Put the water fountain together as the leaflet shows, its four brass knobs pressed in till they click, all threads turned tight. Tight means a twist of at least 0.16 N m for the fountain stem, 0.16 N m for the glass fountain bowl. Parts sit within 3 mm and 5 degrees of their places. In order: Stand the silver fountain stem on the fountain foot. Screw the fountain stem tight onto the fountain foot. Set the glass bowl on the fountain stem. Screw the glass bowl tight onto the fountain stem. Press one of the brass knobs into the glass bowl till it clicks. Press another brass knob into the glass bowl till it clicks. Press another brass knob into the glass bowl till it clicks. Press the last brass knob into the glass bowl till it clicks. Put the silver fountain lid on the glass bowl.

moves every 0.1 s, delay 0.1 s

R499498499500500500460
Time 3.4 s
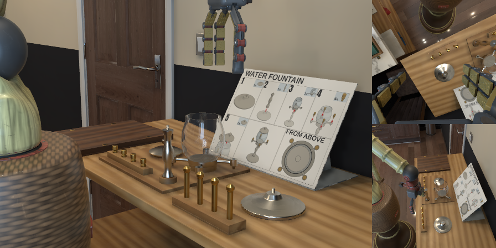C513 R520528487499600500475500597132e428409478

R497500504500498500460
R493504513500494500460
R487508524500489500500
R482511534501485500460
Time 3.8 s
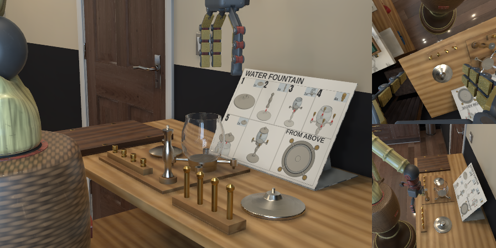C513 R517530492499600499467501595125e427409478

R479514540501483500460
R478515541501482499460
R478516541501482500460
R479515541501482500460
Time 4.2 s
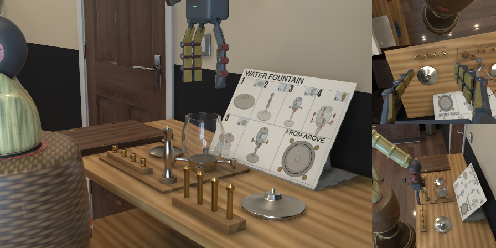C513 R509537509500600499445501583090e425410481

R479516541501482500460
R479516540501482500467
R479517540502481500500
R479517540502481500500
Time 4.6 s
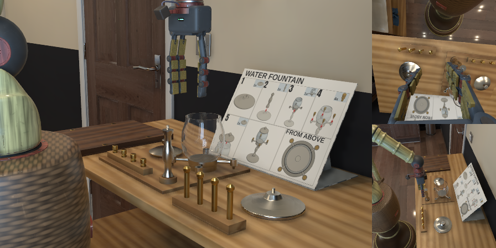C513 R500544526500600499425501566054e427411486

R479518540501482500500
R480519540501482501500
R481521538501482501500
R482522536502482500500
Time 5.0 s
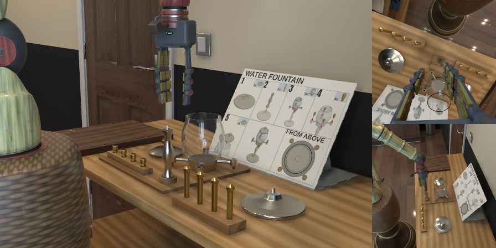C513 R492553543500600499410501544048e431414494

R485522527502487500500
R491521514501493500500
R497515503
hold
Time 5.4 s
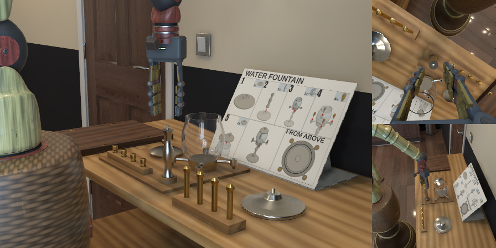C513 R488562551500600499405500533048e435417500

hold
hold
hold
hold
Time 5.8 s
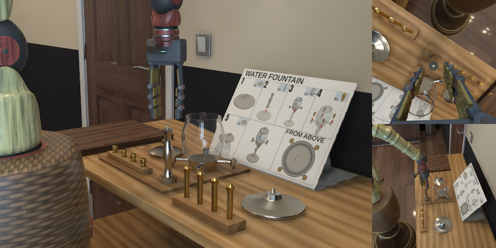C513 R489562551500600500406500533048e435417500

hold
R499497499
R499497498
hold
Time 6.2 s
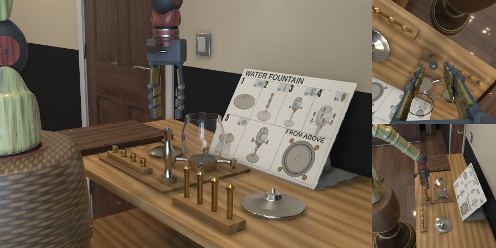C513 R489561551500600500406500533048e435417500

hold
R500500499
R500509498
R501520496
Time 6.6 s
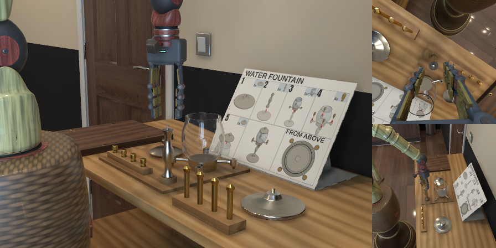C513 R489563551500600500406500533048e436417501

R500530496
R500535498
R499536499
R499534499501500500473
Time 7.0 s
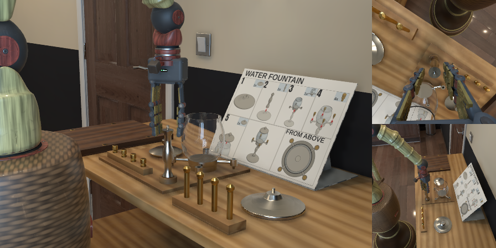C513 R489577550500600499406500533048e443423508

R499526499
R499518498
R499508499
R499502499
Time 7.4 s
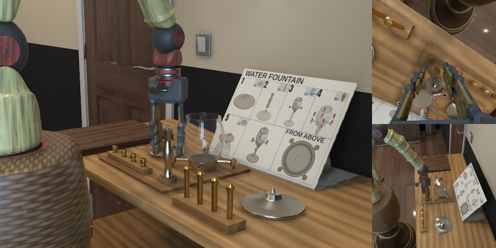C513 R489586550499600500406499533039e448427512

hold
hold
hold
R499487498
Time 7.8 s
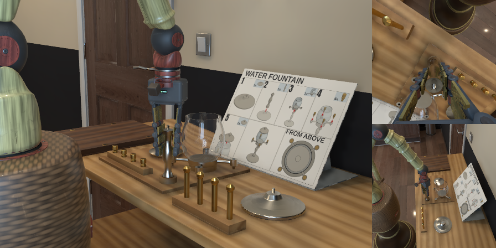C513 R489586550500600500406500533029e448427512

R501475498500499500491
R508465494500493499500
R515463488500486500500
R524466484500482500500
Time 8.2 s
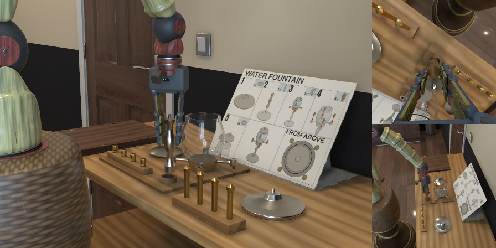C513 R491577549500600500404500527029e444423508

R530472481500481500500
R534477479500481499500
R535480478500482499500
R535482478499482499500
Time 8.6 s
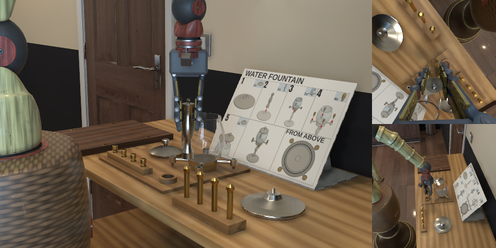C513 R505566540499600501400499497028e445420499

R536483478499481499500
R536485477499481499500
R537486476500481499500
R537487476500481499500
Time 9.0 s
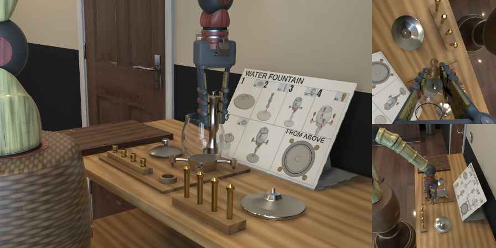C513 R519561532499600500404499473028e449420497

R537489477500481499500
R537491477499481499500
R536495476499481499500
R536500476500481499500
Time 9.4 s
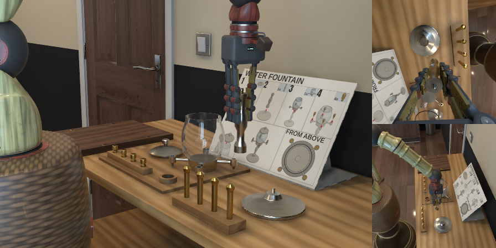C513 R536558522499600500417499445028e459423493

R535507477500482499500
R532516480500482499500
R526523484500483499500
R514524490500489499500
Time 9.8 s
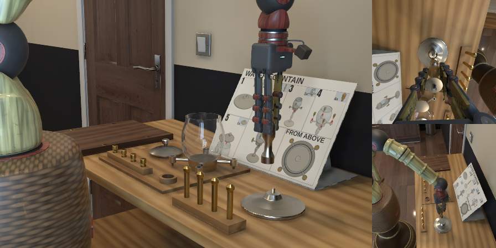C513 R550565514499600500434500425028e470429492

R505520495
R499511499
hold
hold
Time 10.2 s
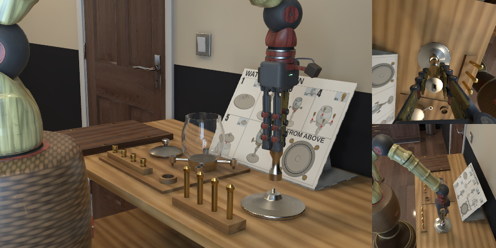C513 R551571513500600500436500423028e473432492

R499497499500500500500
R499498499
R498503500
R497508501
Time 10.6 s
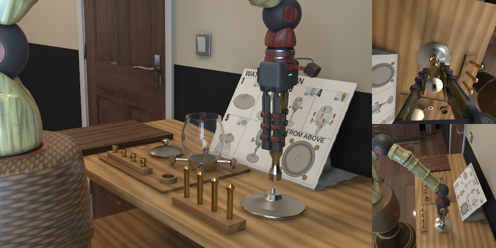C513 R551572513500600500436500423028e474433493

R497510500
R499507499
R500505499
R499505499
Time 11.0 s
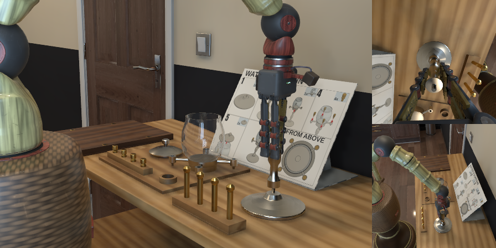C513 R551576513500600500436500423028e475434493

R498505499
R498505499
hold
R499499498
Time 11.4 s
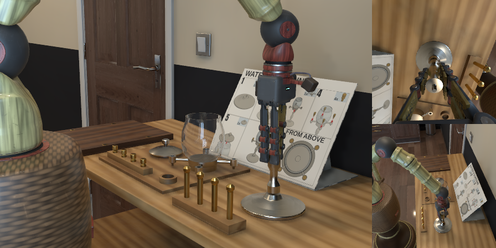C513 R551579513500600500436500423029e477436494

hold
hold
R498498498500522500500
R498498499501543500500
R498499499501554500500
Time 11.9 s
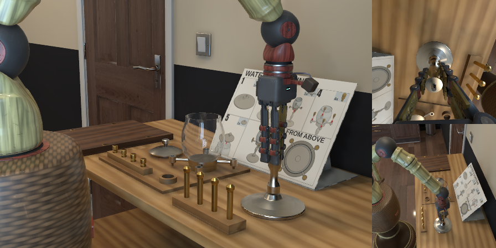C513 R551579513500600500422500437028e477436494

R498499499501555500500
R498498499501556500500
R498498499501556500500
R498498499501556500500
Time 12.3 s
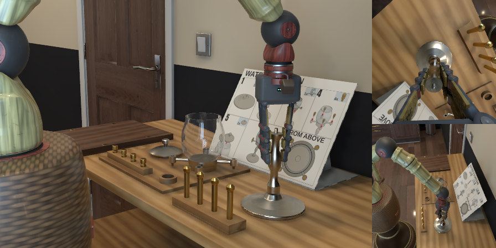C513 R551579513500600500400500500028e477436494

R498498499501555500500
R498498499501555500500
R498499499501556500500
R498499499501556500500
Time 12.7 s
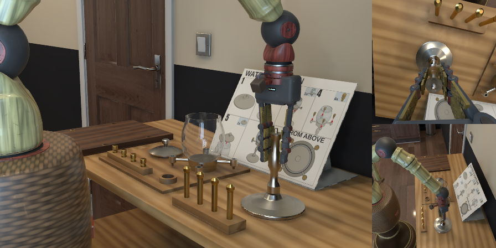C513 R551579513500600500436500577028e477436494

R497499499501555500500
R497498500501555501500
R497498500501556501500
R497498500502556501500
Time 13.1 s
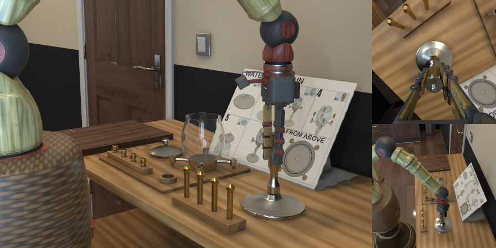C513 R551579513501600499500501600028e476436494

R498498500502555500500
R498499500502555500500
R498499500502556500500
R498499500502556500500
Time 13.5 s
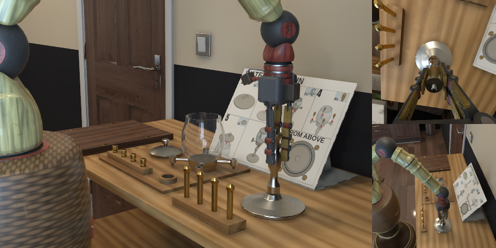C513 R551579513500600499577501564028e477436494

R498499500502556500500
R498499501501555499500
R498499501501555499500
R498499501501556499500
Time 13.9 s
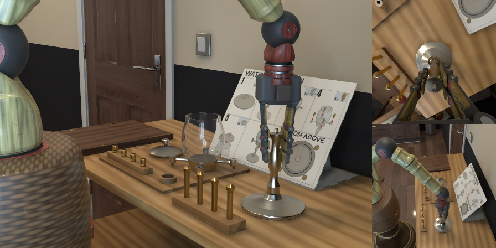C513 R551579513500600499600500490029e477436494

R499499500501556499500
R499499500501555500500
R499500500501552500510
R499500500501534500500
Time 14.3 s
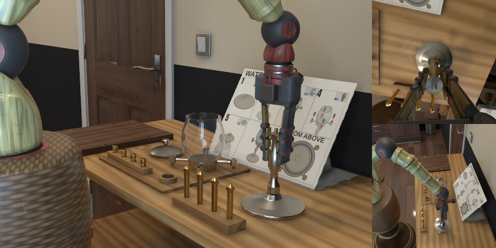C513 R551579513499600499563500423028e477437494

R499500500501514500500
hold
hold
R499498499500500499500
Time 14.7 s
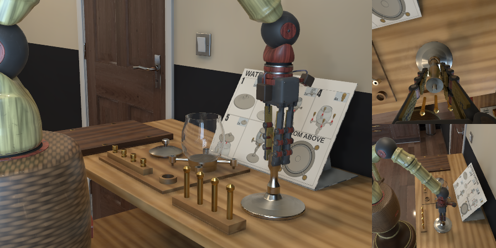C513 R551580513499600500546500411038e477437494

hold
R499498499500500500500
hold
hold
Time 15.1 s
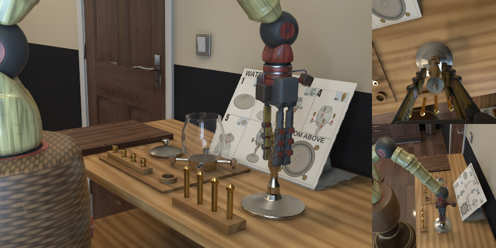C513 R551580513500600500545500411039e477437494

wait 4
R499498498
hold
hold
R499498499
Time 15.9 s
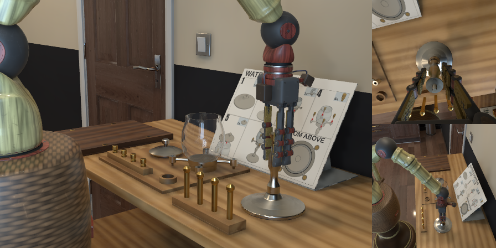C513 R551580513500600500545500411039e477437494

hold
R499498499500496500500
R499498499500477500500
R499498499500456500500
R499498499500444500500
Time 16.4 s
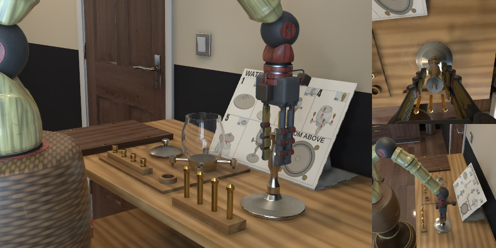C513 R551579513500600500571500429039e477437494

R499499499500442499500
R499499499500442499500
R499498498500442500500
R499498498499441500500
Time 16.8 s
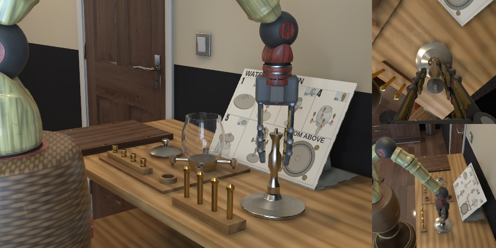C513 R551579513500600500600500495039e476436494

R500499499500441500500
R499499499500442500500
R499498499500442500500
R499498499499442499500
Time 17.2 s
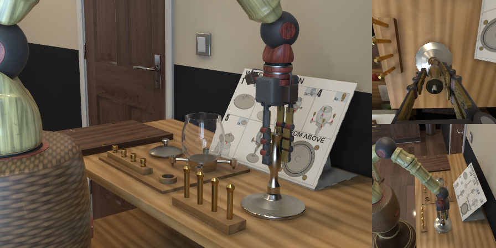C513 R551580513500600500571500571039e477437494

R499498499499442499482
R499499499500442500500
R499499498500445500500
R500499498500465500500
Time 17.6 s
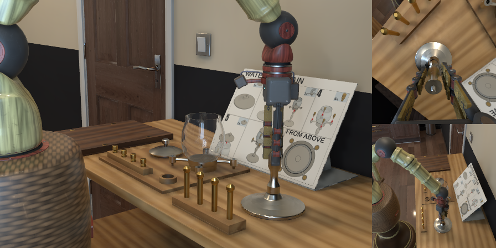C513 R551579513500600500495500600039e476436494

R499498499500486500500
hold
hold
hold
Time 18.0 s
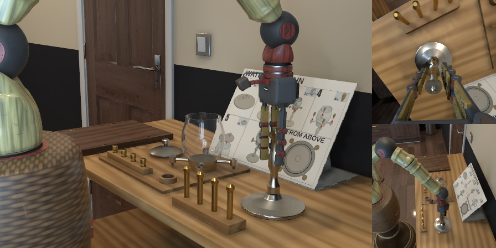C513 R551579513500600500474500597039e476437494

hold
hold
hold
R499498500500523500500
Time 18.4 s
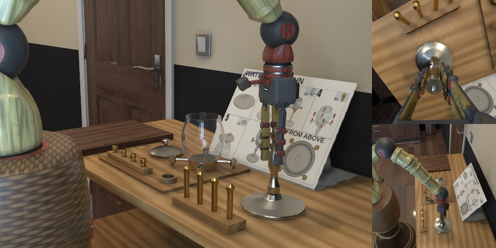C513 R551579513500600500474500597029e476437494

R499498500500547500500
R499498500501558500500
R500498500501558500500
R500498500501558500500
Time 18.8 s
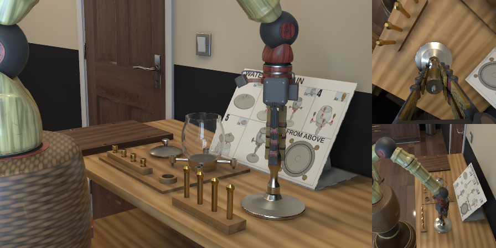C513 R551579513500600500536500593029e476437494

R500498500501559500500
R500498500501559500500
R500498500501558500500
R500498500501558500500
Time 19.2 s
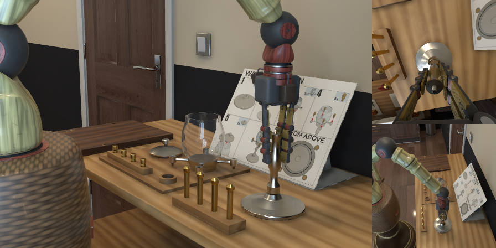C513 R551580514500600499593500536029e477437494

R500498499501558500500
R500498499501558500500
R500498499501559500500
R500498499501559500500
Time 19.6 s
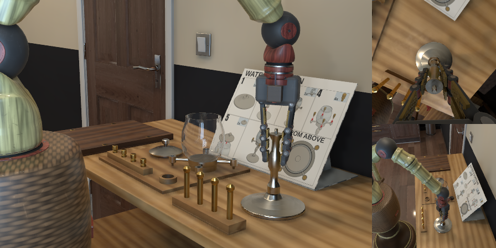C513 R551580514500600499584500446029e477437494

R500498498501555500510
R500498499501535500509
R500498499501515500500
hold
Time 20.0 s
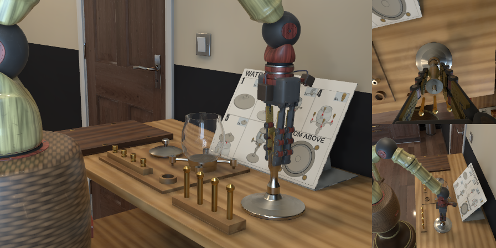C513 R551580513500600499546500411029e477437494

hold
hold
hold
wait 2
R498499498500478499500
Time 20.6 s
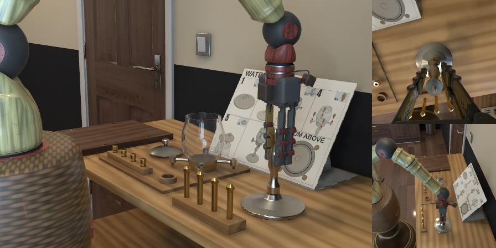C513 R552579513500600500544500410038e477437494

R498499498499456499500
R498498498499446500500
R498498499500446500500
R499499499500446500500
